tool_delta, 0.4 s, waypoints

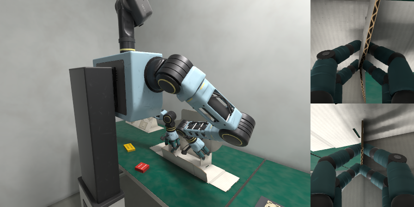R 267 451 805, 57 80 20, -34 0 94, 0, tips 19 -7 129, 19 6 130, -19 1 126, -19 -8 130. L 107 481 943, 11 99 8, -66 1 75, 0, tips 18 5 130, 19 -7 131, -19 -7 131, -19 5 130. Base. Camera 1337, 0 19 98, 100 2 0

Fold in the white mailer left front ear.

R502499507501504499500t500521486i500466474m500473482r500535475 L500504521499502500500t501483491i500527483m500530480r500472482 B500500500
